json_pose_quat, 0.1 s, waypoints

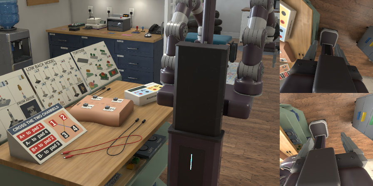R 346 -230 1123, 0 0 -100, 0 -100 0, 94. L 392 116 1092, 0 0 -100, 0 -100 0, 58. Base. Camera -1510 -311 1600, 86 37 -35, 40 -92 0
{"right": {"position": [0.346, -0.230, 1.123], "rotation": [0.001, -1.000, 0.000, 0.001], "gripper": 0.094}, "left": {"position": [0.392, 0.116, 1.092], "rotation": [0.000, 1.000, 0.002, -0.001], "gripper": 0.058}, "base": [0.000, 0.000, 0.000]}

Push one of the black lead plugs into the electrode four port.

{"right": {"position": [0.345, -0.229, 1.123], "rotation": [0.000, -1.000, 0.000, 0.000]}, "left": {"position": [0.365, 0.166, 1.093], "rotation": [0.000, 1.000, 0.000, 0.000], "gripper": 0.030}}
